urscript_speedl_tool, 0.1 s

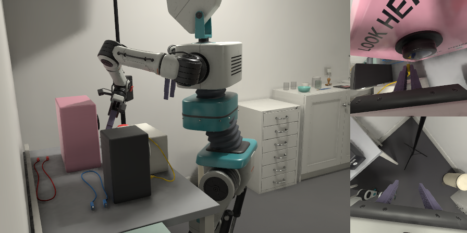R -44 330 1907, -13 99 5, 40 1 92, 70. L -302 396 1387, -20 72 -67, -31 60 74, 11. Base. Camera 520, -1 23 97, 100 3 0

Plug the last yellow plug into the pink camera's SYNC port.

speedl(in_tool([0.000, 0.000, 0.000, 0.00, 0.00, 0.00]), a=5) # right
rq_move(115) # right
speedl(in_tool([-0.029, 0.056, 0.066, 0.00, 0.00, 0.00]), a=5) # left
rq_move(255) # left
set_base([0.000, 0.000, 0.00])
